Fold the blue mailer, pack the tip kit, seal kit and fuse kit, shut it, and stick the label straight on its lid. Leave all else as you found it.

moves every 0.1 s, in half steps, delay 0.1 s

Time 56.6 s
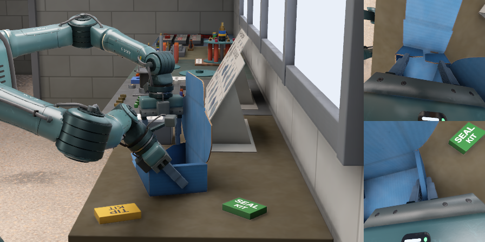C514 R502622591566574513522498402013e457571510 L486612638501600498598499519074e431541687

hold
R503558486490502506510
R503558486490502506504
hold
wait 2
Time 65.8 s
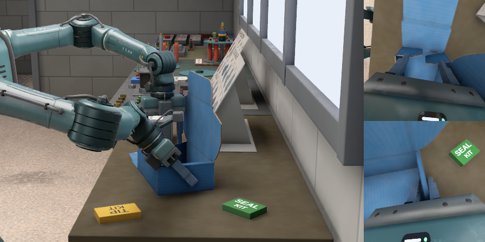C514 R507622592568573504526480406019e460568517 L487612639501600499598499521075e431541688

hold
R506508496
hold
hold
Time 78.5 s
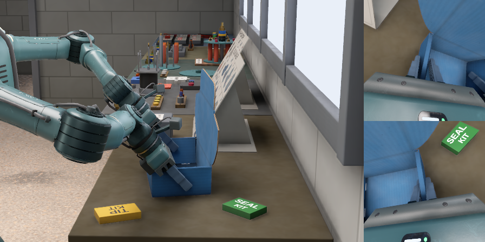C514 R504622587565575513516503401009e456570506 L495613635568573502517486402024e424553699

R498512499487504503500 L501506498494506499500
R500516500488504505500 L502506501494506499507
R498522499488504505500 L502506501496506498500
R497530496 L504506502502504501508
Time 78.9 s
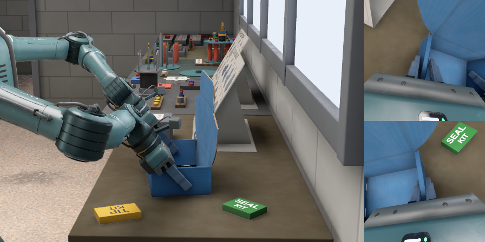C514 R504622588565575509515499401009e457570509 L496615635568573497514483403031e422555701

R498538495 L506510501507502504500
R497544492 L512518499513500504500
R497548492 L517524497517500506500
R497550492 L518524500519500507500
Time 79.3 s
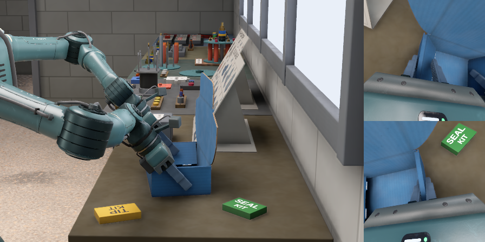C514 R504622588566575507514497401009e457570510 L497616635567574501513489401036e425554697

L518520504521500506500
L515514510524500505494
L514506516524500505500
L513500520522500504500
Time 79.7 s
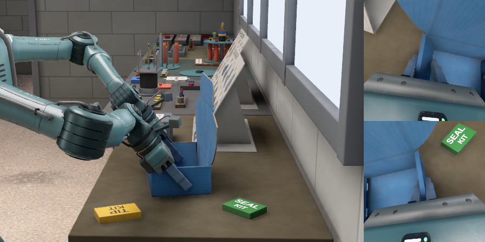C514 R504622588566575507514498401009e457570510 L499619636564576513513505401030e429553691

L513498515519500503495
L510498512513498502496
L508500511508498502500
hold
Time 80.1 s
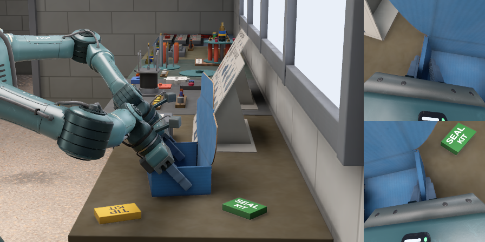C514 R504622588566575507513498401009e458570510 L500619638562575521513516402027e431552688

hold
hold
hold
hold
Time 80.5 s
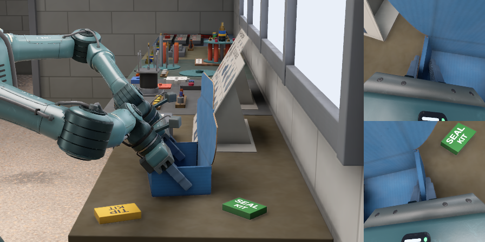C514 R504622588566575507513498401009e458570510 L500619638562576521512517402027e431551688

hold
L508500506500498500495
L507500508
L506498510501498498495
L506500510501500498495
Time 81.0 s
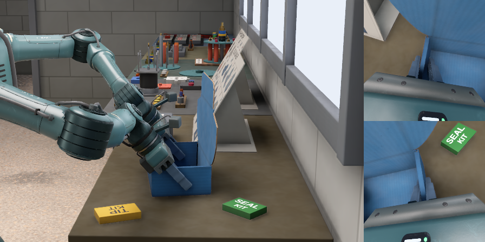C514 R504622588566575507513498401009e458570510 L500619639562576521513517402020e431551689

L507500508503500499495
L506500505502498501495
hold
hold
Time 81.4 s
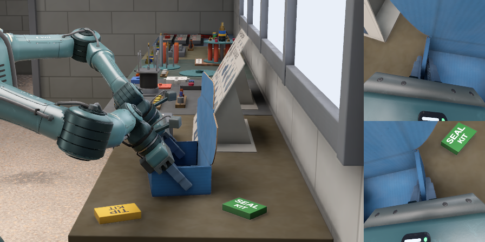C514 R504622588566575508513499401009e457570510 L500618639562575520512516402015e430551689

L505504507502498501497
hold
hold
L505506509
L505508512
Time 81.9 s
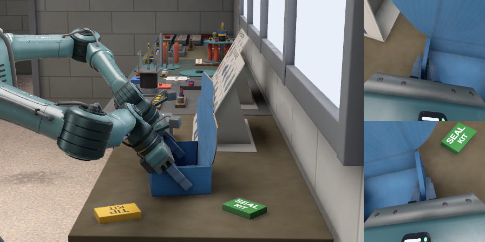C514 R504622588566575507513498401009e457570510 L500618639563576519512515402014e430551690

L505514513
R496550489 L505516516506496501506
L505518518506496501500
L505520516504498500504
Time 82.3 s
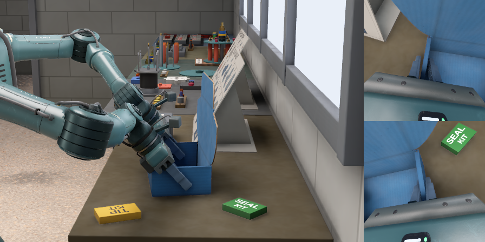C514 R504623588566575507513498401009e458570510 L500619640563575520512516402021e430552690

L506524514
L506530514
L505534513
L504538515
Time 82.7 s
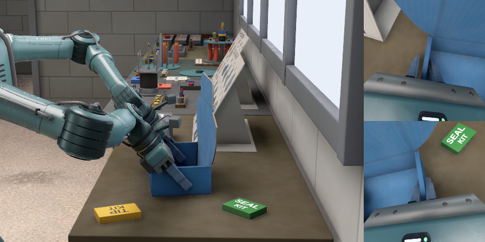C514 R504623588566575507513498401009e458570510 L500621640564574520512516402024e430553690

L502542514
L501546516
L501550516
L501552516
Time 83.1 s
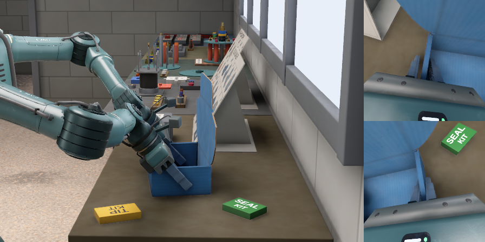C514 R504622588566575507513498401009e458570511 L500623640564575519512515402024e430554690

L501554516
hold
hold
L503552517
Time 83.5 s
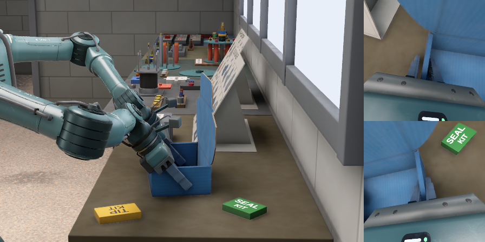C514 R504622588566575507513498401009e458570511 L500623640562576519512515402024e430554690

hold
hold
L504546515504498497500
L505540513501498498504
R496548489 L505530509497498496500
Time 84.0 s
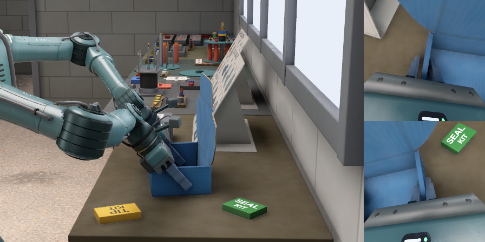C514 R504622588566575507513498401009e458570510 L500623640561577519512515402024e430554690

R496546489 L506516505492498494508
R495540491496500509500 L506502501487500494500
R495532491497502510500 L502486496485502495506
R495522493499502511500 L492466494486502497500
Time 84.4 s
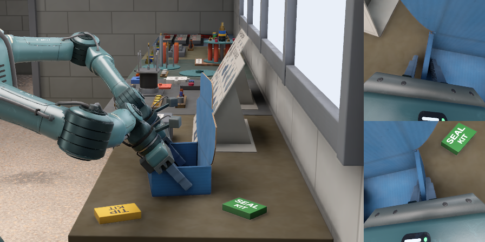C514 R504623588566575507513498401009e458570510 L500623640561578514512509401037e428554693

R494514495500500513500 L480448490485500504504
R490510497500496513500 L466434492488498516500
R487508500499494511500 L457428497488494525505
R486508502498490508500 L458440504488482528500
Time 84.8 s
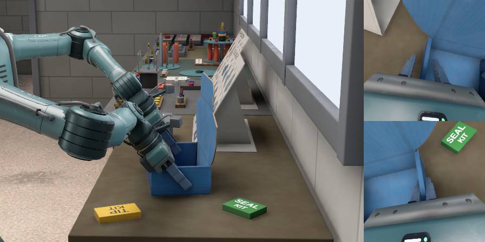C514 R503622588563577508514499401009e457570509 L495611639556583507513500401047e425546697

R486508502499490506506 L462456514488470528500
R488508501499492506500 L470476525486458524500
R491508500499494506510 L475488532486446520500
L478498536486442520500
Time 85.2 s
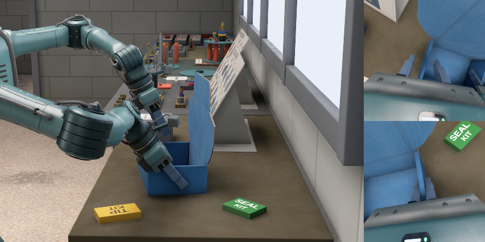C514 R501623588561578512520499402014e457569508 L487602642538592509536495407048e423542699

R501500498499498502513 L480498537486442520500
R498490499 L478498536484442519500
R492480498498500504512 L478498536485442517500
R482458496498500513500 L478496536487442518500
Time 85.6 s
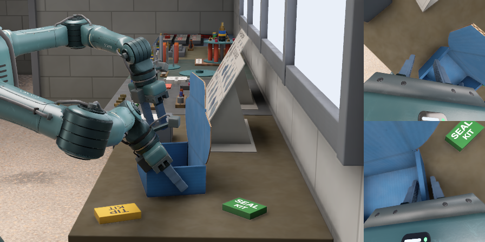C514 R500622588560579512521499402035e457568507 L482602650520597511572493431048e421543701

R472438493497500519507 L480496537487444518500e487494513
R459428484494498526500 L481498547488458514500e481498520
R447432472490496533509 L487500563493472510506
R437452451491494536500 L491502581497492505500
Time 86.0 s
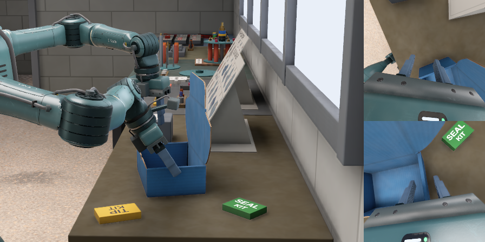C514 R494609586548587510522499402051e458559505 L478601659505600507592498461049e417543705

R428474433490492538511 L499502597500510500508
R424490420489492539500 L500504607503520499500
R423498413489490539511 L499504614504524497506
R425506412488490539500 L499504614504524497500
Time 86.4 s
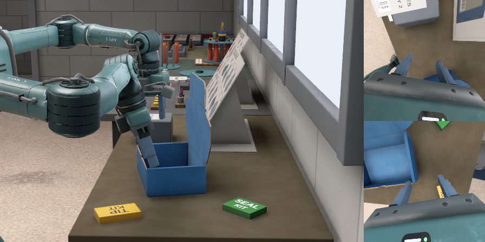C514 R479603571522597505528498404071e451555493 L478601680504600507589499455066e407544713

R429514418489490535504 L501504610504524497507
R444534437490492529500 L503504611505524498500
R462552455495496520500 L501504610506524496507
R479560474496498512500 L502504613504526496500e471496514
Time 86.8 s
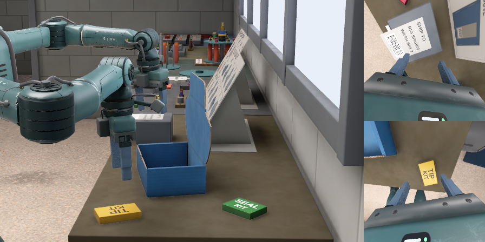C514 R466608556500600499534499406079e444557484 L478602703508599508580499440079e400546718

R493552492 L502504613504526497506e479500510
R500534500 L502500613505524498500e486506506
R500516500 L500504612505524498508e492504503
L501510606506522496500
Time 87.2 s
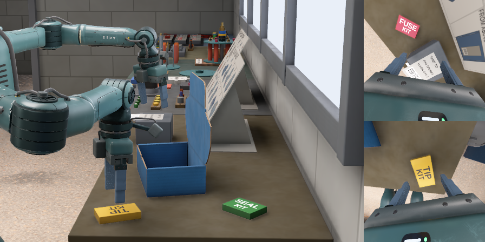C514 R464617554497600498535499406079e443560483 L479602726511599509568499427092e397546719

L502518595504520497500
L505538572504516497500
L506552547503510499500
L505552525503506499500
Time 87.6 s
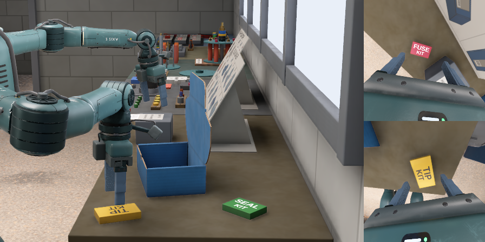C514 R464617554497600498535499406079e443560483 L479606743514599509559499419095e399548718

L505540509
L504524502
hold
hold
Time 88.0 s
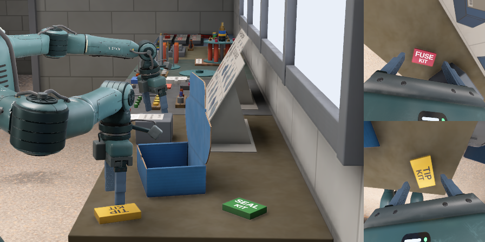C514 R464617554497600498535499406079e443560483 L480615746514599509556499417095e401552717

hold
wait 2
R497500501
R496500500
hold
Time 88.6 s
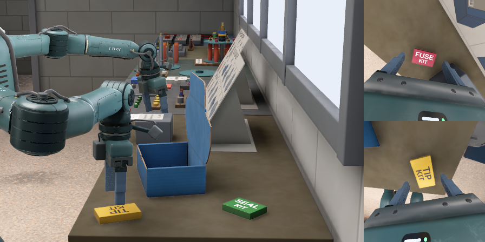C514 R464617554497600498535499406079e443560483 L480615746514599509557500417095e401552717

hold
R502508501501500498500
R504516500502500496495
R504526500502500496500
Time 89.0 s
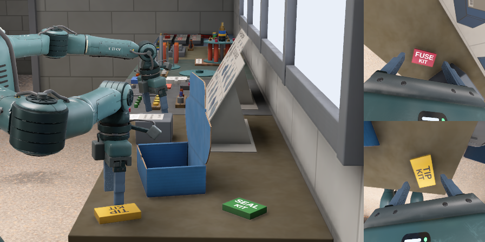C514 R464618554497600498535499406079e443560483 L480615746514599509557500418095e401552717

R506532501502500496495
R504534502
R502530501501498498497
R502522501
